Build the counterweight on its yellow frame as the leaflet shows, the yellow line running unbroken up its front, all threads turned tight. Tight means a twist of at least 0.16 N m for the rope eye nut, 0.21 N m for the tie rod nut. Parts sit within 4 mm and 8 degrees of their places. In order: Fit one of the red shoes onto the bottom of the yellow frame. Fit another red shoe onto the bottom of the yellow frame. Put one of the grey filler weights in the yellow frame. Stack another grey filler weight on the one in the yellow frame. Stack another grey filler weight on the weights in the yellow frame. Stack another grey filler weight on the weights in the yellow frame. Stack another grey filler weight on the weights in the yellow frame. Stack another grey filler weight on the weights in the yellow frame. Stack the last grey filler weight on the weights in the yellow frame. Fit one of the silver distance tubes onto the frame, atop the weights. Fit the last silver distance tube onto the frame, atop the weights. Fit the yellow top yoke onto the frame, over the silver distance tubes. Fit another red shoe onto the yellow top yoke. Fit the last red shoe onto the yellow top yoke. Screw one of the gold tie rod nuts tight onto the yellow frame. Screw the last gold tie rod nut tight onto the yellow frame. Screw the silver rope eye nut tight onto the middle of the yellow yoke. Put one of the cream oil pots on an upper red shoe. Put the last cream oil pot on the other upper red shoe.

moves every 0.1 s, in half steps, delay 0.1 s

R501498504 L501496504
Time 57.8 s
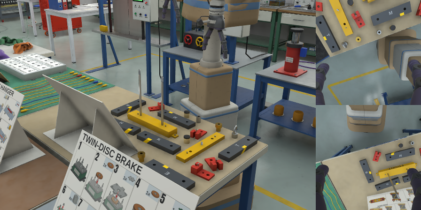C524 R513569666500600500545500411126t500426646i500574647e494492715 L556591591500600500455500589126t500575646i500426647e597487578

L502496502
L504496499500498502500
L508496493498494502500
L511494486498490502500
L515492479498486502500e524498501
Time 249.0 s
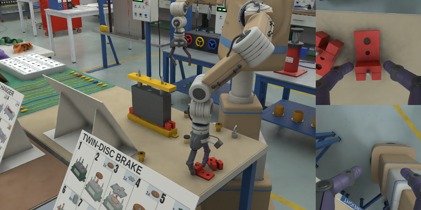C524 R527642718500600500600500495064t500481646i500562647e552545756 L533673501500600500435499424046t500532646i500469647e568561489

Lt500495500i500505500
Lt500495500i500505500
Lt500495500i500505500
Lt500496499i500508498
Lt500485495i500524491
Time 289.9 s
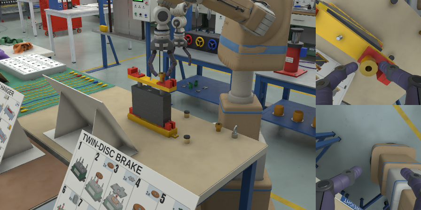C524 R527642718500600500600500495064t500481646i500562647e553545756 L502611580500600500600500491033t500525646i500475646e527522536

L503496497500500500500t500490500i500511500
L505496497500498500500t500494499i500510498
Lt500501500i500503500
L502498498500498502500t500492497i500513495
Lt500480492i500529487
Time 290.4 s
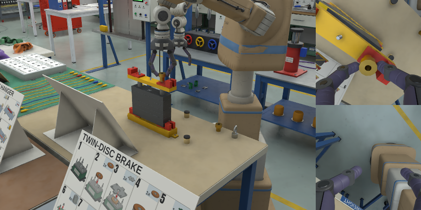C524 R527642718500600500600500495064t500481646i500562647e553545756 L502611580500600500600500492028t500523646i500478647e528522536

L504498499500506500500t500470486i500541477
L502496498500530500500
L502496498500560500500i500540477
L502496498500590500500t500472486
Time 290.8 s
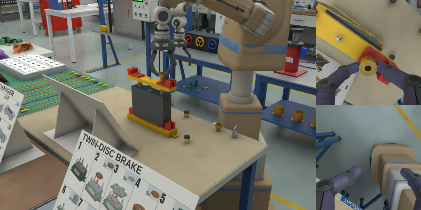C524 R527642718500600500600500495064t500481646i500562647e553545756 L502611580500600499598500478022t500519645i500481646e528522536

L502496498500610500500e505486507
L502496498500616500500
L502496498500618500500e506484510
L502496498500618498500
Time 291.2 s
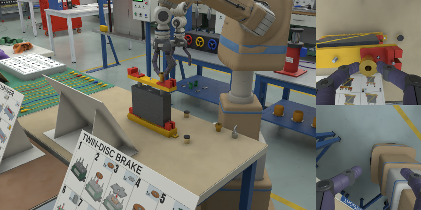C524 R527642718500600500600500495064t500481646i500562647e553545756 L502611580500600500554500416022t500519645i500481646e529519537

L502496498500622500500
L502496498500622500500e505484513
L502496498500620500500
L502496498500622500500
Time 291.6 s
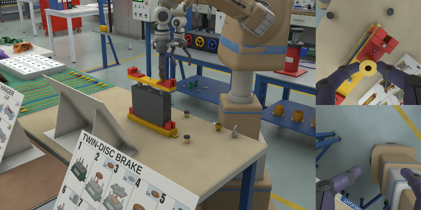C524 R527642718500600500600500495064t500481646i500562647e553545756 L502611580500600500470500405022t500519645i500481646e530516538

L502496498500622500500e499500504
L502496498500622500500
L502496498500620500500e497502503
L504496499500620500500
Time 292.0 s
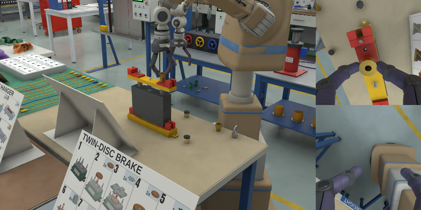C524 R527642718500600500600500495064t500481646i500562647e553545756 L502611580500600500407500463022t500519645i500481646e531515539

L504498499500622500500
L504496499500622500500e496504501
L504496499500620500500
L504498499500622500500e496506499
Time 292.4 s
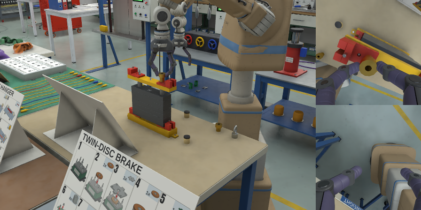C524 R527642718500600500600500495064t500481646i500562647e553545756 L502611580500600500412501548022t500519645i500481646e530515539

L504496499500622500500
L504496499500620500500
L502498498500620500500e496506499
L502496498500618500500
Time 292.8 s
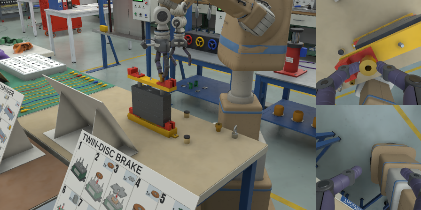C524 R527642718500600500600500495064t500481646i500562647e553545756 L502611580500600499482501598022t500519645i500481646e530515539

L502496498502618500500e498504500
L502498498500622500500
L502496498500622500500
L502496498500622500500
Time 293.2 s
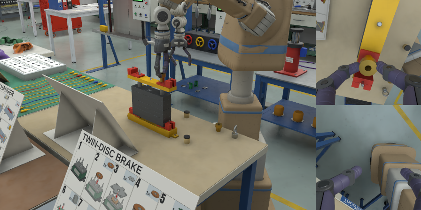C524 R527642718500600500600500495064t500481646i500562647e553545756 L502611580500600499564501577022t500519645i500481646e531514540

L502498498500612500500
L502496498500572500500
hold
hold
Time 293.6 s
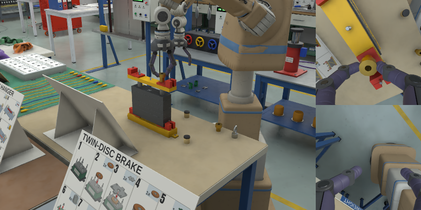C524 R527642718500600500600500495064t500481646i500562647e553545756 L502611580500600499597500523022t500519645i500481646e532513541

hold
hold
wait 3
L502494498500502500500t500485494i500522491
Lt500499500i500501500
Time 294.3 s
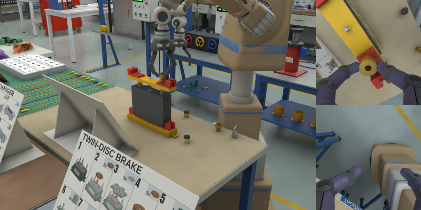C524 R527642718500600500600500495064t500481646i500562647e553545756 L502611580500600500597500523022t500519645i500481646e532513541

L502496498500502500500t500502500i500498500
L502496498500498500500t500503500i500497500
L502498498500472500500
L504498499500442500500
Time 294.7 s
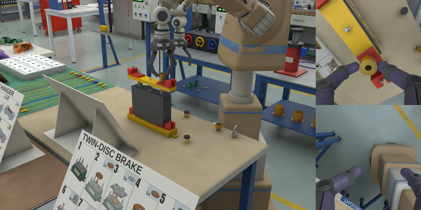C524 R527642718500600500600500495064t500481646i500562647e553545756 L502611580500600499596500529029t500523646i500478646e531513541

L502498498500412500500t500501500i500498500
L503498497502392500500t500502500
L503498497502380500500
L502498498500380500500i500499500
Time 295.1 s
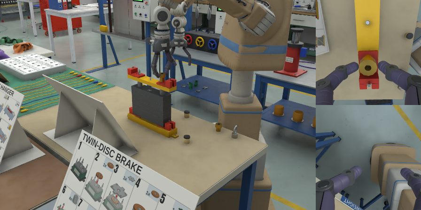C524 R527642718500600500600500495064t500481646i500562647e553545756 L502611580500600500560500580032t500524646i500476646e530515539

L502498498500382500500
L502498498500378500500
L504498499500376500500e494512499
L502498498498380500500
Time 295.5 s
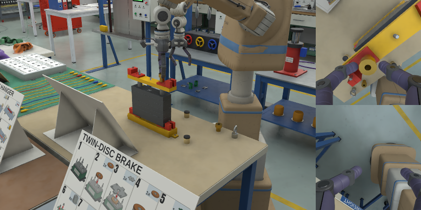C524 R527642718500600500600500495064t500481646i500562647e553545756 L502611580500600500466500594033t500525646i500475646e529520536

L502498498500382500500
L502498498500378500500
L502498498500378500500
L504498499500378500500e499500506
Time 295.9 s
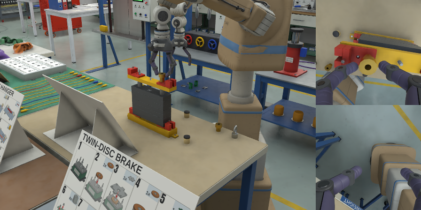C524 R527642718500600500600500495064t500481646i500562647e553545756 L502611580500600500406500534033t500525646i500475646e527523535

L504498499500380500500
L504498499500380500500e497502503
L503498497500378500500e499496506
L503498497500382500500
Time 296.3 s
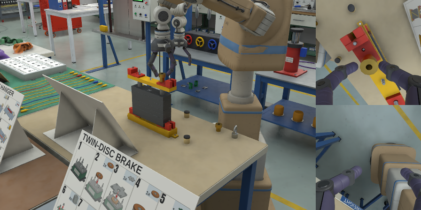C524 R527642718500600500600500495064t500481646i500562647e553545756 L502611580500600500414500449033t500525646i500475646e528522536

L502498498500382500500e497504503
L502498498500380500500e499498506
L502496498500378500500
L502498498500378500500e498504502
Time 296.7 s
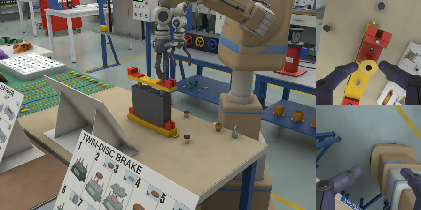C524 R527642718500600500600500495064t500481646i500562647e553545756 L502610580500600500483500401033t500525646i500475646e528522536

L502498498500378500500e501496506
L502498498500378500500
L502498498500380500500e496508499
L503498497500380500500e500498502
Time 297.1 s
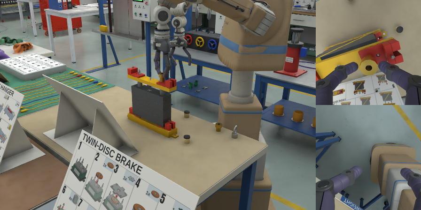C524 R527642718500600500600500495064t500481646i500562647e553545756 L502611580500600499566499425033t500525646i500475646e527523536

L502498498500380502500
L502498498500388502500e498504500
L502498498502428500500
L502496498502474500500
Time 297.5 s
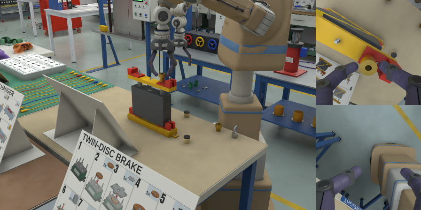C524 R527642718500600500600500495064t500481646i500562647e553545756 L502611580500600500599500489033t500525646i500475646e527523536

hold
hold
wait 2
L504500499
hold
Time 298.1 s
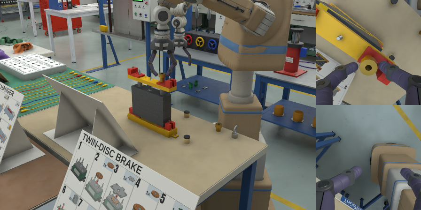C524 R527642718500600500600500495064t500481646i500562647e553545756 L502611580500600500600500491033t500525646i500475646e527523535

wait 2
L503498497t500490500i500510500
L503498497500498500500t500494499i500510498
Lt500498500i500503500
L502498498500498500500t500492497i500513495
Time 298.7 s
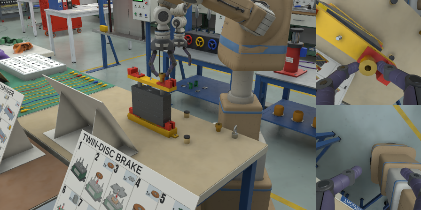C524 R527642718500600500600500495064t500481646i500562647e553545756 L502611580500600500600500492026t500521646i500479647e527523535

Lt500480492i500529487
L503498497500504500500t500471485i500541476
L503498497500530500500t500472486
L502498498500560500500t500472486i500540477
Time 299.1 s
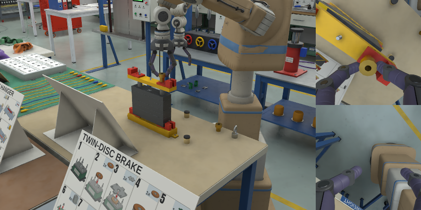C524 R527642718500600500600500495064t500481646i500562647e553545756 L502611580500600500599500488022t500519645i500481646e527523535

L502496498500588500500
L502496498500610500500e504484509
L502498498500616500500
L502498498500620500500
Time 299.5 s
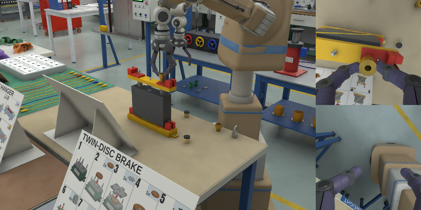C524 R527642718500600500600500495064t500481646i500562647e553545756 L502611580500600500570500429021t500519645i500481646e528520536

L502496498500620500500e506484511
L502496498500620500500
L502496498500622500500
L502498498500622500500e505486513
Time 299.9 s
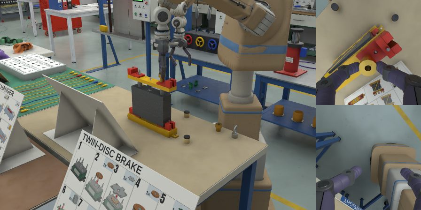C524 R527642718500600500600500495064t500481646i500562647e553545756 L502611580500600500491500400021t500519645i500481646e530517538

L502498498500622500500
L504496499500620500500e499498506
L504496499500620500500
L504498499500620500500e498502502
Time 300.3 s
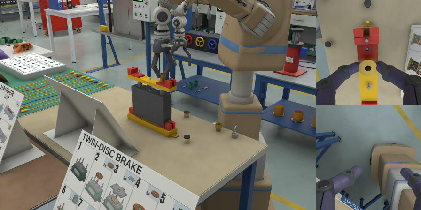C524 R527642718500600500600500495064t500481646i500562647e553545756 L502611580500600500417500445021t500519645i500481646e530516539

L504498499500620500500
L504496499500618500500
L504496499500620500500e496504501
L504498499500622500500
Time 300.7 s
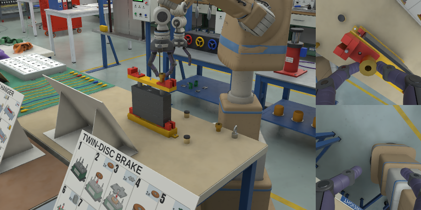C524 R527642718500600500600500495064t500481646i500562647e553545756 L502611580500600500404500528021t500519645i500481646e530515539

L504498499500620500500
L504496499500620500500e498506500
L505496497500622500500
L503498497500620500500e498504500
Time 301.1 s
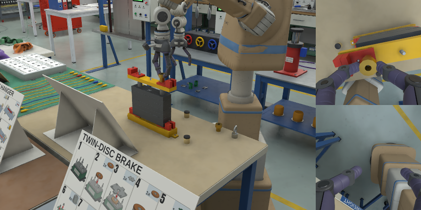C524 R527642718500600500600500495064t500481646i500562647e553545756 L502611580500600500461501592021t500519645i500481646e530516539

L503498497500620500500
L503496497500622500500
L503496497500622500500e496506499
L502498498500622500500
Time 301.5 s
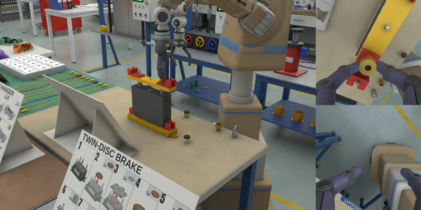C524 R527642718500600500600500495064t500481646i500562647e553545756 L502611580500600499545501589021t500519645i500481646e530515539

L502498498500622500500
L502496498500612500500
L502496498500572500500
L502496498500526500500
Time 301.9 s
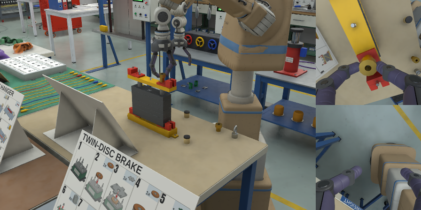C524 R527642718500600500600500495064t500481646i500562647e553545756 L502611580500600499596500527021t500519645i500481646e531514540

hold
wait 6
Lt500485494i500522491
L502496498500502500500t500499500i500501500
Lt500502500i500498500
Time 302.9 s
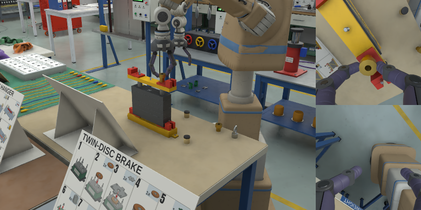C524 R527642718500600500600500495064t500481646i500562647e553545756 L502611580500600499598500522023t500520645i500480646e531514540

L502496498500498500500t500504500i500497500
L502496498500474500500
L502498498500442500500
L503498497502412500500i500498500
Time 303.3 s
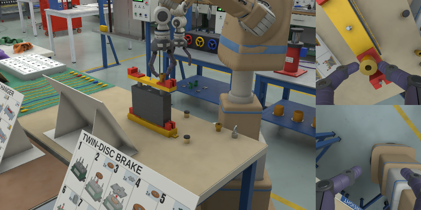C524 R527642718500600500600500495064t500481646i500562647e553545756 L502611580500600499591500541030t500523645i500477646e531515540

L503498497502392500500
L502498498500382500500
L502498498500380500500t500501500e492514500
L502498498500380500500t500502501
